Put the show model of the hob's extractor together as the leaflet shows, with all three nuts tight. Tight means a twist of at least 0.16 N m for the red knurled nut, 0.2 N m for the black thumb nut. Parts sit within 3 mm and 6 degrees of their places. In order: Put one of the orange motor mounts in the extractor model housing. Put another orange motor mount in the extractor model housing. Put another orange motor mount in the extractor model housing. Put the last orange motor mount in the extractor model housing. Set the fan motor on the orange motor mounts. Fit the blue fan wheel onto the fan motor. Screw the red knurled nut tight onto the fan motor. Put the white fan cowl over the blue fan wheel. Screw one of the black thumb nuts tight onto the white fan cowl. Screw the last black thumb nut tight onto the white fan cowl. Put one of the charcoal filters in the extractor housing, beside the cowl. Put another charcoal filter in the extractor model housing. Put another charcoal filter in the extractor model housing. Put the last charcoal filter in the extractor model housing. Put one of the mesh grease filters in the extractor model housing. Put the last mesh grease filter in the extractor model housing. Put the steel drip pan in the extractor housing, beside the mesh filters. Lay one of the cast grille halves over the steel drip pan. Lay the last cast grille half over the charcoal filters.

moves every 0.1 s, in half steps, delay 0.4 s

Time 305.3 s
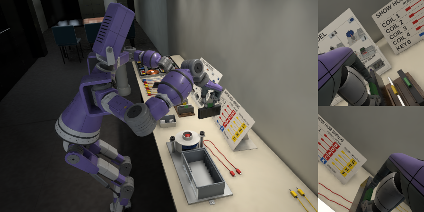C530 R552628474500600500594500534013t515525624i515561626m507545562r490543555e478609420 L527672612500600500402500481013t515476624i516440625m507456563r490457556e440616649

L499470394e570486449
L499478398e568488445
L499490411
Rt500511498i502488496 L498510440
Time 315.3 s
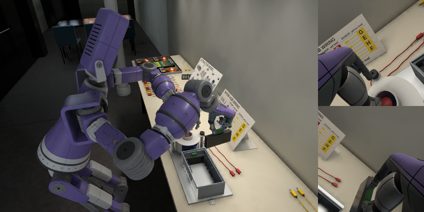C530 R551628425500600500594500534013t514525624i515560626m507545562r490543555e477610371 L534680506502600500402502483024t515480624i515426625m507457574r490460566e477621567

L495500617e429492558
L495502617500500500500e432488550
L495502617500502500500e435488542
L497502615e436490538
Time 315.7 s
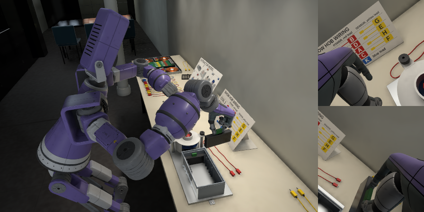C530 R551628425500600500594500534013t515525624i516561626m507545562r490543555e477610371 L534681530501600500401501484024t515480624i515426625m507457574r490460566e464619584

L499498619
L497500618
L495500617499502502500
L495500617
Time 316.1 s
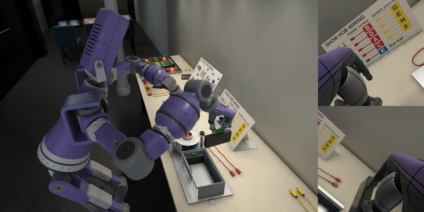C530 R551628425500600500594500534013t515525624i516561626m507545562r490543555e477610371 L533681553501600500401501485024t515480624i515426625m507457574r490460566e451618594

L495500617
L497500615e480494508
L497510608500502500500
L498526596
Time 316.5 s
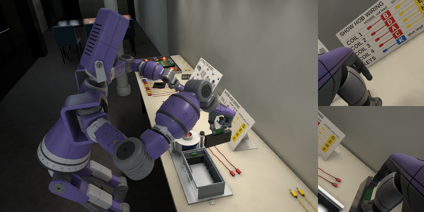C530 R551628425500600500594500534013t515525624i516561626m507545562r490543555e477610371 L532681577500600500401500486024t515480624i515426625m507457574r490460566e440617600

L496540571
L498542538
L500532510
L502518501
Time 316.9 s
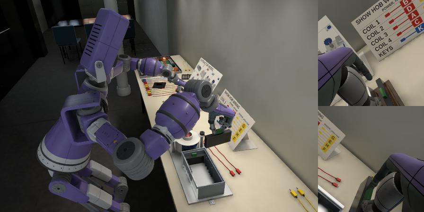C530 R551628425500600500594500534013t515525624i516561626m507545562r490543555e477610371 L532682600500600499401500487024t515480624i515426625m507457574r490460566e435616601

hold
hold
hold
L506506487500498500500
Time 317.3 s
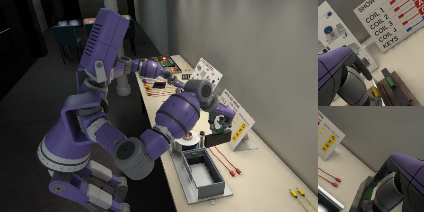C530 R551628425500600500594500534013t515525624i516561626m507545562r490543555e477610371 L531690607500600499401500488024t515480624i515426625m507457574r490460566e436620601

L516516474501494498500
L522524466503492500500
L522530466502492501500
L513532478500494500500
L506536487
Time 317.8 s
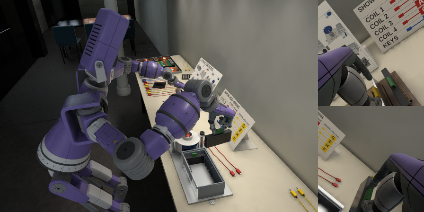C530 R551628425500600500594500534013t515525624i516561626m507545562r490543555e477610371 L532690607500600499401500487024t515480624i515426625m507457574r490460566e437620601

L501532498e512506494
L498530499
L500514500
L498508499
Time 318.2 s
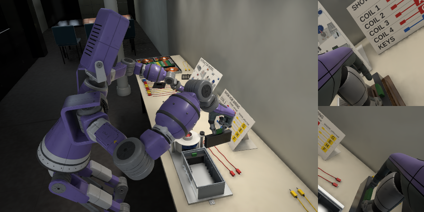C530 R551628425500600500594500534013t515525624i516561626m507545562r490543555e477610371 L536696600500600500402500482024t515480624i515426625m507457574r490460566e441622598

hold
hold
Lt500496500i500504500
hold
